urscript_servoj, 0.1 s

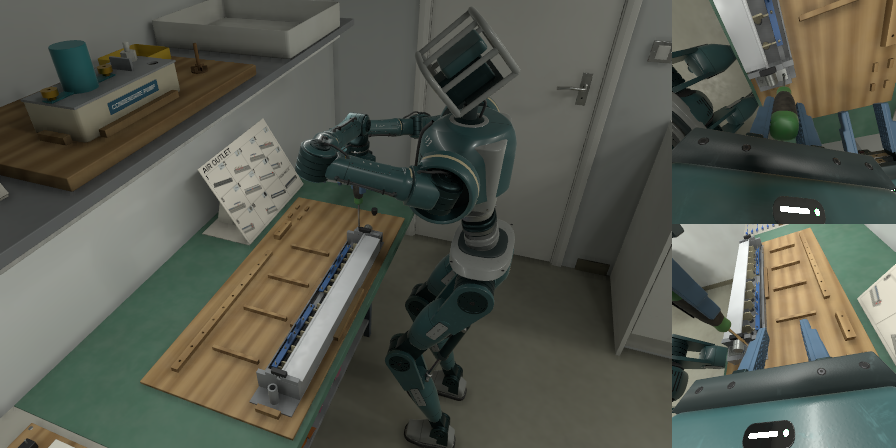R joints 53 42 -56 106 -75 56 -44, 440 -19 1017, 0 87 -50, 100 0 0, 44. L joints 109 24 -97 119 106 -82 -27, 328 39 1043, -1 0 -100, 87 -50 -1, 29. Torso joints 418. Base. Camera -116 1262 1828, 32 -75 -58, -93 -37 -3
servoj([0.9318, 0.7326, -0.9804, 1.8534, -1.3086, 0.9788, -0.7762]) # right
rq_move(152) # right
servoj([1.9074, 0.4244, -1.6980, 2.0823, 1.8549, -1.4313, -0.4714]) # left
rq_move(188) # left
set_torso([0.418])
set_base([0.000, 0.000, 0.0000])

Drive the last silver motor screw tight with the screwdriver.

servoj([1.9552, 0.4163, -1.7455, 2.0802, 1.8830, -1.3900, 0.0121]) # left
rq_move(255) # left
set_base([0.000, 0.000, -0.0001])
